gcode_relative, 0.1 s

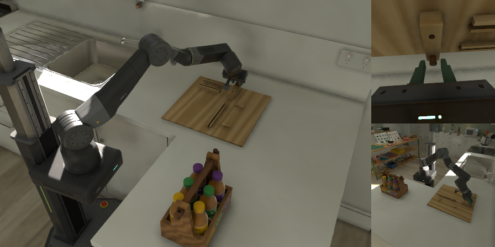R 513 689 964, 3 60 -80, -100 5 0, 32. Camera 827 -724 1924, -29 70 -65, 92 39 0

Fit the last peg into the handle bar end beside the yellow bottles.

G91 G1 X-0.9 Y0.4 Z-1.6
